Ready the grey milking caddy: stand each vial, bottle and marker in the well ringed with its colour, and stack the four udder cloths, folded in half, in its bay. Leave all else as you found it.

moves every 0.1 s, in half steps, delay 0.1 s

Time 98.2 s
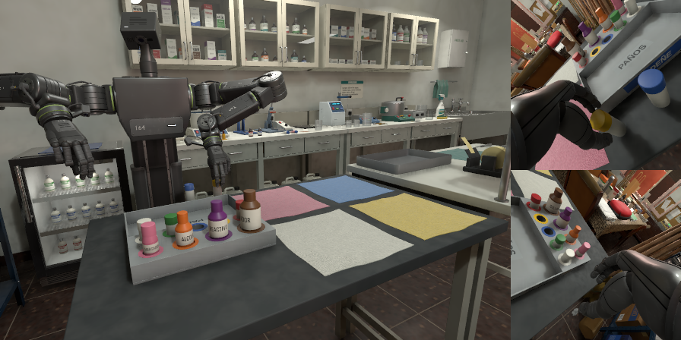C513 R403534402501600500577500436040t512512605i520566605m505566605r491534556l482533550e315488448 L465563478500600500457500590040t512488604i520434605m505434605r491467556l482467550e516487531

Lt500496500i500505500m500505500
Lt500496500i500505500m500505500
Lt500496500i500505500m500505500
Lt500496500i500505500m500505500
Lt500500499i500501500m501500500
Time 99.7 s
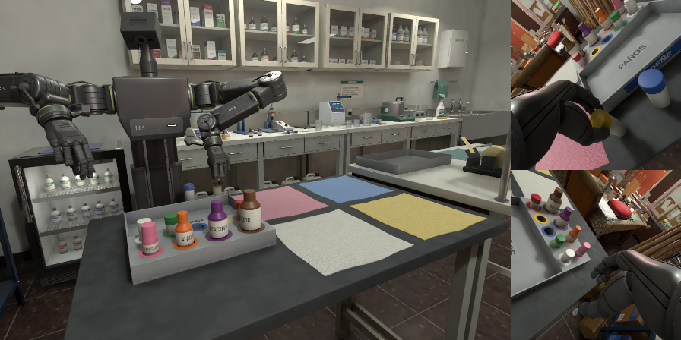C513 R403534402501600500577500436040t512512605i520566605m505566605r491534556l482533550e315488448 L465563478500600500457500590023t513479604i520444605m505444605r492467551l482466546e516487531

hold
L499492502m500509497r500499498l500499498
L499484502
L499472502
L501462503
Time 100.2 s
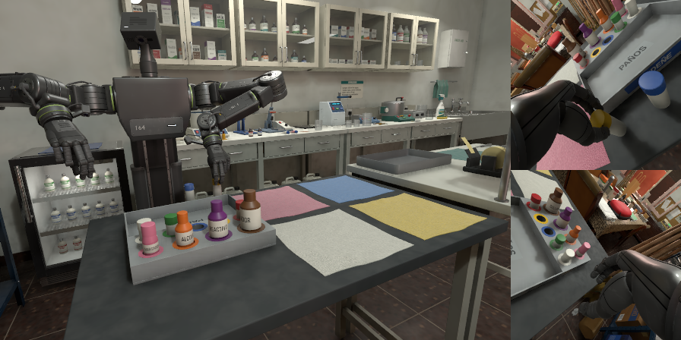C513 R403534402501600500577500436040t512512605i520566605m505566605r491534556l482533550e315488448 L465562478500600500457500590023t513479604i520444605m505444605r492466548l482465543e516487531

L501450503
L501442498r500499499e499462513
L503440484e495458507
L505446463
L509462440
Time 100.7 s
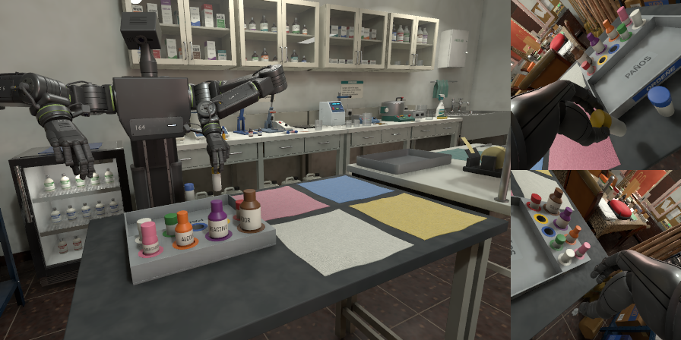C513 R403534402501600500577500436040t512512605i520566605m505566605r491534556l482533550e315488448 L465551476500600500457500590023t513479604i520444605m505444605r492465547l482465543e516480533

L511480426
L512492418
L513496416e477496457
L515498417e476498456
L515498417e474498456
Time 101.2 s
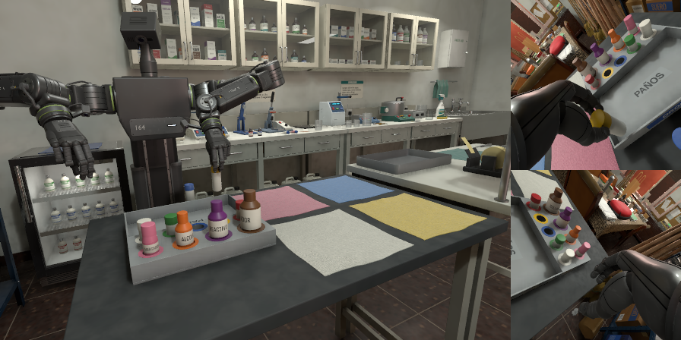C513 R403534402501600500577500436040t512512605i520566605m505566605r491534556l482533550e315488448 L468548460500600501457499590023t513479604i520444605m505444605r492465547l482465543e513477528

L515498417e474502456
L513498416
L513500416
L514500414
L516500415
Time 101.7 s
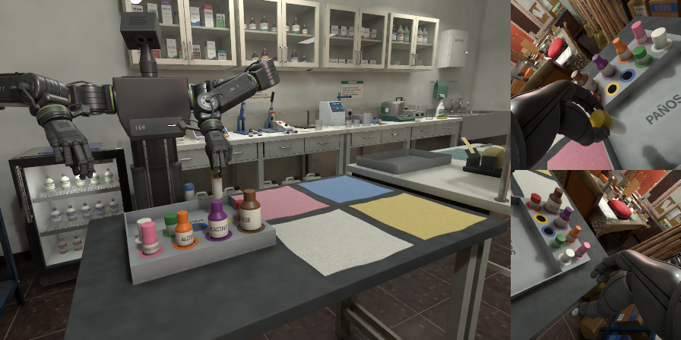C513 R403534402501600500577500436040t512512605i520566605m505566605r491534556l482533550e315488448 L470548442500600501457499590023t513479604i520444605m505444605r492465547l482465543e508477519

L515500417e466512454
L515498417e462512453
L514498419e458514451
L513500425
L511502435
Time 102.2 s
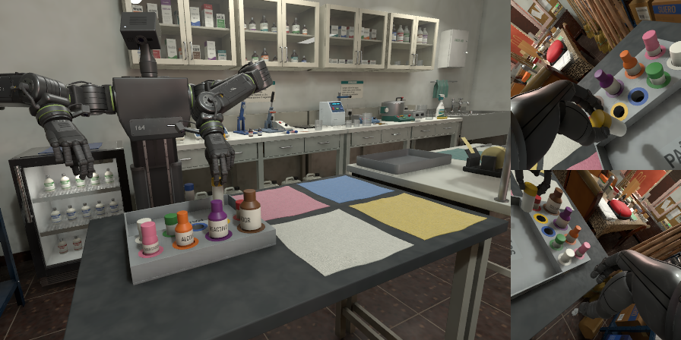C513 R403534402501600500577500436040t512512605i520566605m505566605r491534556l482533550e315488448 L473548424500600501457499590023t513479604i520444605m505444605r492465547l482465543e500480509

L509512454
L507518470
L505522485
L502518495
L500512500
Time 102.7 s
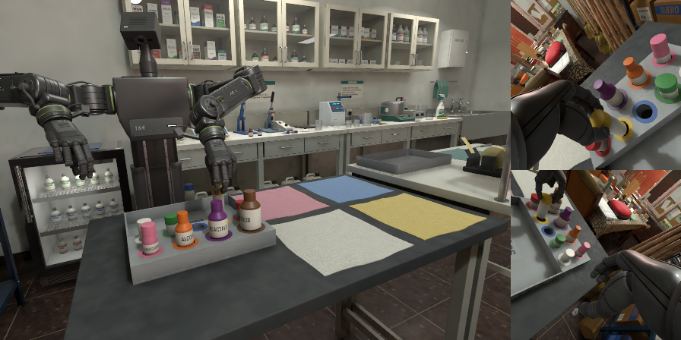C513 R402534402501600500577500436040t512512605i520566605m505566605r491534556l482533550e315488448 L475551415500600501457500590023t513479604i520444605m505444605r492465547l482465543e495484503

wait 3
L501498503
hold
hold
L502500501
L502502501
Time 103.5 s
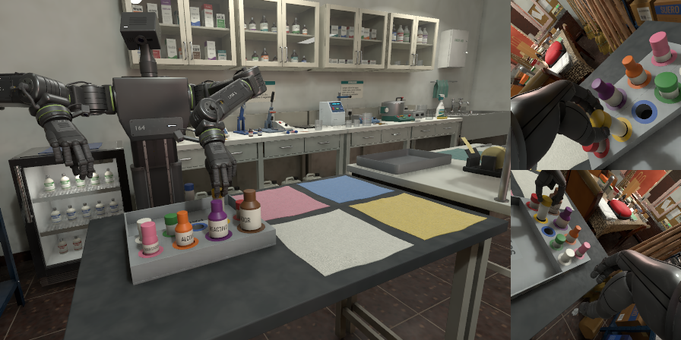C513 R402534402501600500577500436040t512512605i520566605m505566605r491534556l482533550e315488448 L475552415501600500457500590023t513479604i520444605m505444605r492465547l482465543e495485503

L504504502499500497500
L504506502
L502508501
L501510503
L501512503t502482495i498510497r500499500
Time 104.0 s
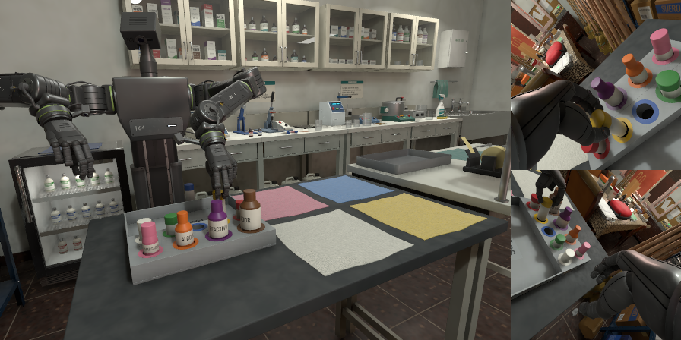C513 R402534402501600500577500436040t512512605i520566605m505566605r491534556l482533550e315488448 L475553415502600500457501590023t513479604i520444605m505444605r492465547l482465543e495485503

L501514503
L501514503
L500514504
L500514504
L498512504
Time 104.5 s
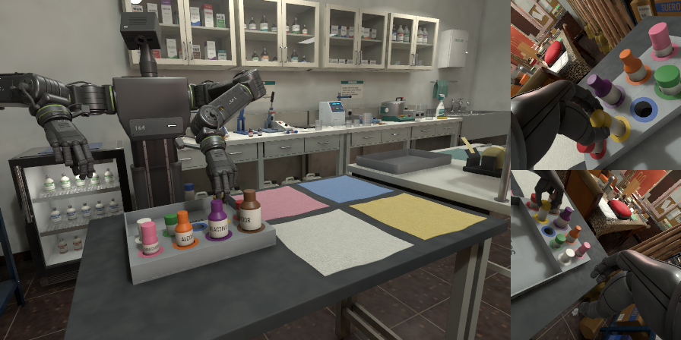C513 R402534402501600500577500436040t512512605i520566605m505566605r491534556l482533550e315488448 L475557415502600500457501590023t513479604i520444605m505444605r492464547l482465543e494487502

L499512502
L501512503
L501514503e492506492
L501514503
L499514502
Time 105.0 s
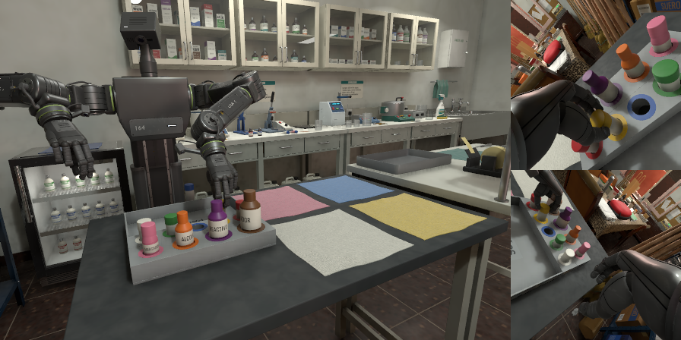C513 R402534402501600500577500436040t512512605i520566605m505566605r491534556l482533550e315488448 L475560415502600500457501590023t513479604i520444605m505444605r492464547l482465543e494489502

L501514503
L500514504
L500510504
hold
hold
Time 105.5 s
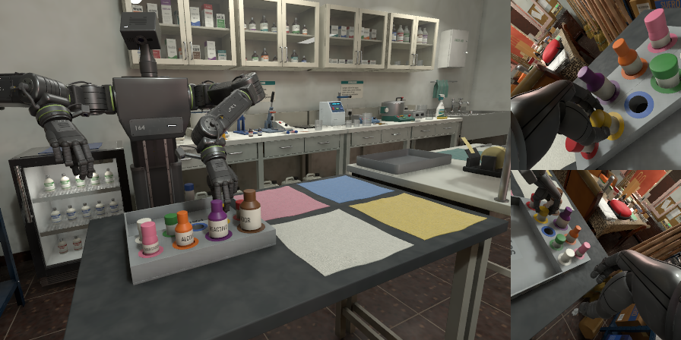C513 R402534402501600500577500436040t512512605i520566605m505566605r491534556l482533550e315488448 L475562415502600500457501590023t513479604i520444605m505444605r492464547l482465543e493490501

Lt501487496i499508498m500507497
Lt500495499i500503499m500502499
Lt500501500i500499500m500499500
Lt500501500i500498500
Lt500502500i500498500m500498500
L501500503t500502500i500498500m500498500
Lt500505500i500495500m500493500r500501501l500501501
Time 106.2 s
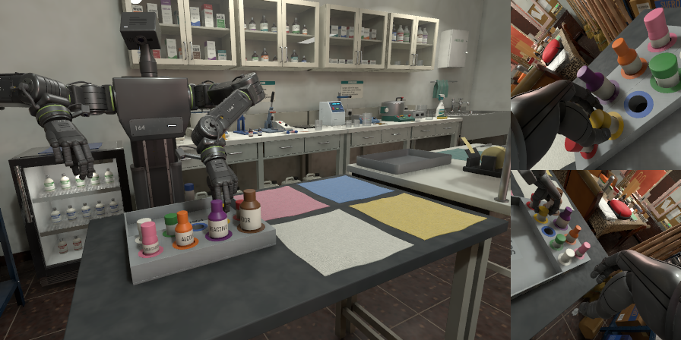C513 R402534402501600500577500436040t512512605i520566605m505566605r491534556l482533550e315488448 L475563415502600500457501590028t513482604i520442605m505442605r492464547l482465543e493490501

Li500495500r500502503
Lt500503500i500496500r500501505l500502504
Lr500501504
Li500499500l501501505
Lr500500502
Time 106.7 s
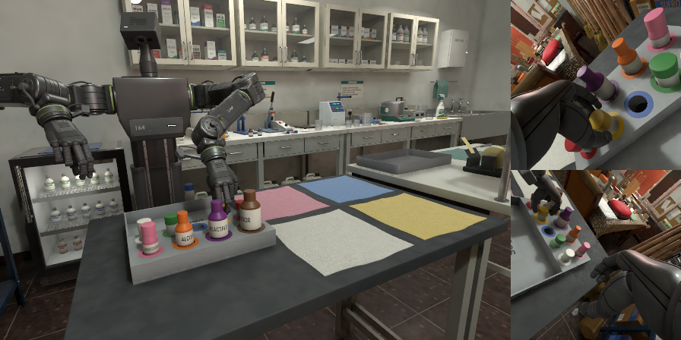C513 R402534402501600500577500436040t512512605i520566605m505566605r491534556l482533550e315488448 L475563415502600500457501590038t513486604i520436605m505435605r492466552l481467546e493490501

Lm501500500r500500502l501500503
hold
Lr500500502l500500501
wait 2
L501490503
L501480503
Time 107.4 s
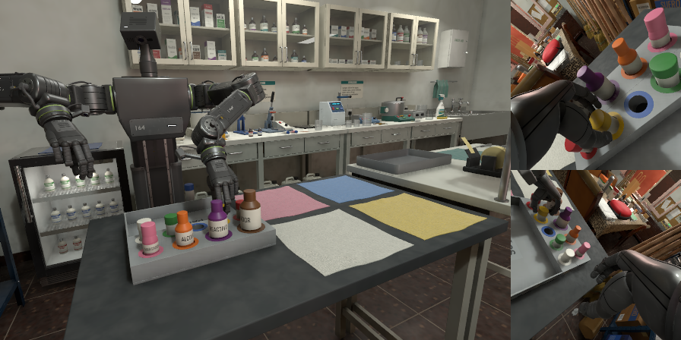C513 R402534402501600500577500436040t512512605i520566605m505566605r491534556l482533550e315488448 L475563415502600500457501590038t513486604i520436605m506435605r492466555l482467550e493490501

L501466503
L498456504
L495446511
L488440523e510460513
L475450546500502500500
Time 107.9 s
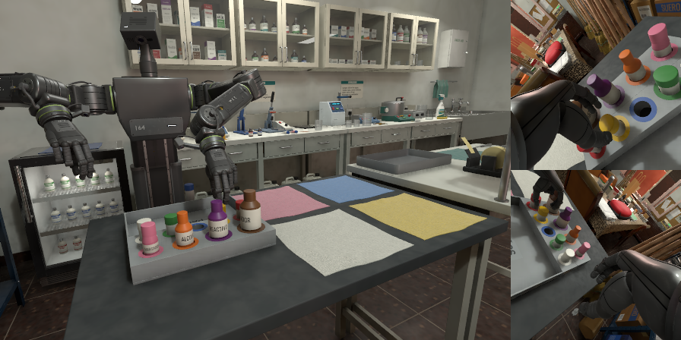C513 R402534402501600500577500436040t512512605i520566605m505566605r491534556l482533550e315488448 L475555415502600500457501590038t513486604i520436605m506435605r492466555l482467550e494487502

L464466567502504501500t500502500i500498500m500498500
L455482583502508501500
L450492589502510501500e526478531
L449498591502512501500e524482530
L448500593502512501500e524484530
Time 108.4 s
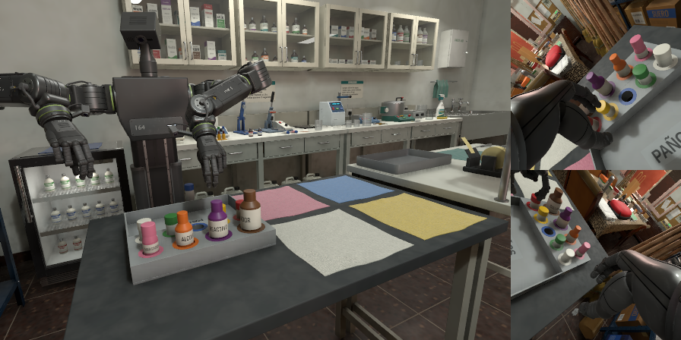C513 R402534402501600500577500436040t512512605i520566605m505566605r491534556l482533550e315488448 L467549430502600499461501592042t513488604i520434605m506434605r492466555l482467550e500480508

L448500593501514503500e521488527
L448500593501514503500
L448500593502514501500
L448500593502512501500
L448500593502512501500e508496512
